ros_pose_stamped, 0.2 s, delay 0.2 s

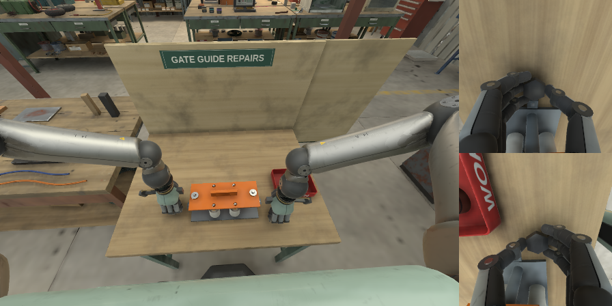R 365 -199 871, 5 0 -100, -100 2 -5, 32, tips 0 -23 144, 23 18 145, 0 27 147, -23 19 145. L 421 199 870, 5 1 -100, 100 -2 5, 32, tips 0 24 144, 23 -16 145, 0 -26 148, -23 -16 145. Base. Camera 132 -5 1523, 64 -4 -77, -6 -100 0
right_pose: {position: {x: 0.3651, y: -0.1988, z: 0.8705}, orientation: {x: -0.699, y: 0.714, z: -0.019, w: 0.020}}
right_gripper: {position: 0.0317}
right_thumb: {thumb_x: 0.0000, thumb_y: -0.0228, thumb_z: 0.1438}
right_index: {index_x: 0.0230, index_y: 0.0183, index_z: 0.1454}
right_middle: {middle_x: 0.0000, middle_y: 0.0266, middle_z: 0.1469}
right_ring: {ring_x: -0.0230, ring_y: 0.0191, ring_z: 0.1453}
left_pose: {position: {x: 0.4207, y: 0.1987, z: 0.8704}, orientation: {x: 0.715, y: 0.699, z: 0.022, w: 0.013}}
left_gripper: {position: 0.0315}
left_thumb: {thumb_x: 0.0000, thumb_y: 0.0237, thumb_z: 0.1444}
left_index: {index_x: 0.0230, index_y: -0.0159, index_z: 0.1448}
left_middle: {middle_x: 0.0000, middle_y: -0.0255, middle_z: 0.1475}
left_ring: {ring_x: -0.0230, ring_y: -0.0164, ring_z: 0.1454}
base: {forward: 0.0000, left: 0.0000, turn_left: 0.000}

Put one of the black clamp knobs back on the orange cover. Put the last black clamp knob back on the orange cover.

right_pose: {position: {x: 0.3705, y: -0.1906, z: 0.9174}, orientation: {x: -0.842, y: 0.539, z: -0.010, w: 0.020}}
right_gripper: {position: 0.0169}
right_thumb: {thumb_x: 0.0000, thumb_y: -0.0159, thumb_z: 0.1419}
right_index: {index_x: 0.0230, index_y: 0.0183, index_z: 0.1450}
right_middle: {middle_x: 0.0000, middle_y: 0.0153, middle_z: 0.1441}
right_ring: {ring_x: -0.0230, ring_y: 0.0162, ring_z: 0.1451}
left_pose: {position: {x: 0.4204, y: 0.1905, z: 0.9165}, orientation: {x: 0.552, y: 0.833, z: 0.022, w: 0.011}}
left_gripper: {position: 0.0165}
left_thumb: {thumb_x: 0.0000, thumb_y: 0.0145, thumb_z: 0.1416}
left_index: {index_x: 0.0230, index_y: -0.0155, index_z: 0.1448}
left_middle: {middle_x: 0.0000, middle_y: -0.0133, middle_z: 0.1444}
left_ring: {ring_x: -0.0230, ring_y: -0.0151, ring_z: 0.1449}
base: {forward: -0.0001, left: 0.0001, turn_left: 0.000}
